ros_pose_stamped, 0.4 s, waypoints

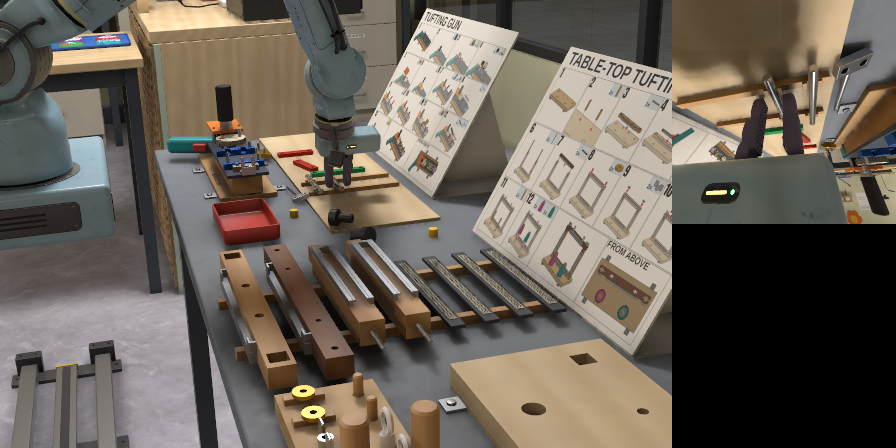R 553 62 777, 0 21 -98, -100 1 1, 19. Base. Camera 177 -1373 1218, 24 91 -33, 96 -27 -4
pose: {position: {x: 0.5530, y: 0.0623, z: 0.7772}, orientation: {x: -0.701, y: 0.706, z: 0.075, w: 0.071}}
gripper: {position: 0.0195}
base: {forward: 0.0000, left: 0.0000, turn_left: 0.000}

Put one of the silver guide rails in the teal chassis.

pose: {position: {x: 0.5551, y: 0.0619, z: 0.7768}, orientation: {x: -0.700, y: 0.706, z: 0.075, w: 0.072}}
gripper: {position: 0.0005}
base: {forward: 0.0000, left: 0.0002, turn_left: 0.000}
